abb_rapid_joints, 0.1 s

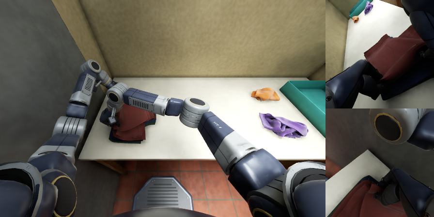R joints -23 73 -72 52 77 -66 -26, 407 259 92, 1 -14 -99, -9 99 -14, 4, tips 15 30 125, 21 49 125, 3 49 127, -13 48 122, -28 49 109. L joints 29 64 -38 46 62 -99 -83, 590 274 93, -1 16 -99, -8 98 16, 3, tips 17 -31 124, 21 -49 125, 3 -49 126, -13 -48 122, -28 -49 109. Torso joints 565. Base. Head 0 52. Camera 110 2 620, 62 0 -79, 0 -100 0
T_ROB_R: MoveAbsJ [-23.3,72.6,-71.6,51.8,77.3,-66.3,-25.6], vmax, fine, tool0;
T_ROB_R: g_MoveTo 4.1;
T_ROB_R: Set_thumb [14.7,30.3,125.1];
T_ROB_R: Set_index [21.4,49.3,125.3];
T_ROB_R: Set_middle [3.1,49.5,126.6];
T_ROB_R: Set_ring [-12.7,48.4,122.4];
T_ROB_R: Set_little [-27.6,48.6,109.4];
T_ROB_L: MoveAbsJ [29.2,64.1,-37.6,45.6,62.1,-99.1,-83.0], vmax, fine, tool0;
T_ROB_L: g_MoveTo 2.7;
T_ROB_L: Set_thumb [17.2,-31.3,124.4];
T_ROB_L: Set_index [21.1,-49.5,125.4];
T_ROB_L: Set_middle [3.3,-48.7,126.2];
T_ROB_L: Set_ring [-12.6,-47.7,121.8];
T_ROB_L: Set_little [-27.5,-48.7,109.4];
Set_torso [565.3];
Set_base [0.0,0.0,0.0];
Set_head [0.0,51.7];

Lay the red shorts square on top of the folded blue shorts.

T_ROB_R: MoveAbsJ [-25.0,72.9,-71.9,49.6,77.0,-66.3,-25.5], vmax, fine, tool0;
T_ROB_R: g_MoveTo 0.0;
T_ROB_R: Set_thumb [20.1,74.2,104.0];
T_ROB_R: Set_index [18.1,26.1,113.3];
T_ROB_R: Set_middle [5.5,35.3,118.6];
T_ROB_R: Set_ring [-13.0,47.0,121.8];
T_ROB_R: Set_little [-27.6,48.5,109.3];
T_ROB_L: MoveAbsJ [29.4,64.0,-37.7,44.8,61.9,-98.7,-83.9], vmax, fine, tool0;
T_ROB_L: g_MoveTo 0.4;
T_ROB_L: Set_thumb [20.3,-71.5,104.4];
T_ROB_L: Set_index [18.0,-27.0,113.6];
T_ROB_L: Set_middle [5.4,-35.4,118.7];
T_ROB_L: Set_ring [-12.0,-47.3,122.0];
T_ROB_L: Set_little [-27.4,-48.7,109.4];
Set_base [0.0,-0.2,0.0];
